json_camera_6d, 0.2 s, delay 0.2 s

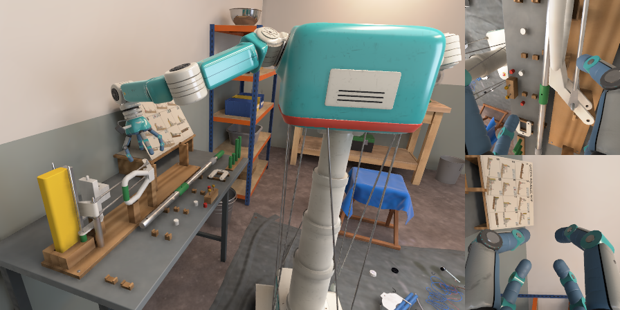R 278 -314 1174, -99 -6 11, 10 -91 39, 42, tips 0 -28 123, 28 0 123, 0 28 123, -28 0 123. L -299 -7 937, 26 93 25, -84 34 -41, 94, tips 0 56 123, 96 0 108, 0 -52 123, -94 0 111. Base. Camera 584, 4 -93 -37
{"right": {"position": [0.278, -0.314, 1.174], "rotation": [-0.075, -0.401, -0.913, 0.098, -0.914, 0.393], "gripper": 0.042, "thumb": [0.000, -0.028, 0.123], "index": [0.028, 0.000, 0.123], "middle": [0.000, 0.028, 0.123], "ring": [-0.028, 0.000, 0.123]}, "left": {"position": [-0.299, -0.007, 0.937], "rotation": [0.471, 0.104, -0.876, -0.844, 0.342, -0.413], "gripper": 0.094, "thumb": [0.000, 0.056, 0.123], "index": [0.096, 0.000, 0.108], "middle": [0.000, -0.052, 0.123], "ring": [-0.094, 0.000, 0.111]}, "base": [0.000, 0.000, 0.000]}

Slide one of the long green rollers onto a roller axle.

{"right": {"position": [0.278, -0.314, 1.174], "rotation": [-0.075, -0.401, -0.913, 0.098, -0.914, 0.394], "gripper": 0.042, "thumb": [0.000, -0.027, 0.123], "index": [0.027, 0.000, 0.123], "middle": [0.000, 0.027, 0.123], "ring": [-0.028, 0.000, 0.123]}, "left": {"position": [-0.230, -0.031, 1.028], "rotation": [0.477, 0.162, -0.864, -0.866, 0.253, -0.431], "gripper": 0.066, "thumb": [0.000, 0.044, 0.123], "index": [0.096, 0.000, 0.108], "middle": [0.000, -0.032, 0.123], "ring": [-0.096, 0.000, 0.108]}, "base": [0.000, 0.000, 0.000]}
